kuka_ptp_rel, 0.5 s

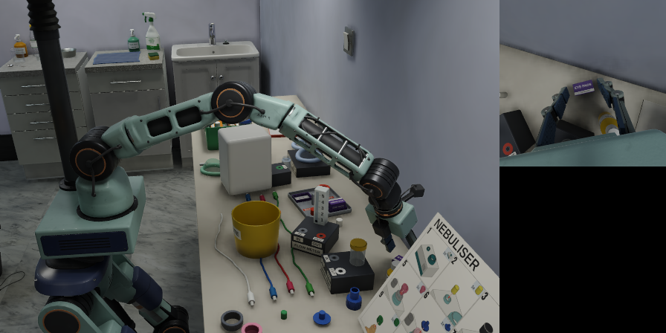R joints 9 63 -17 58 49 51 100, 762 -120 64, 38 27 -88, 58 -81 1, 68. Torso joints 345. Base. Camera 321 -1101 793, 6 90 -43, 100 -8 -2

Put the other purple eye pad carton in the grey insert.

PTP_REL {A1 0.15, A2 2.41, A3 0.58, A4 -1.49, A5 0.34, A6 -1.11, A7 -0.21}
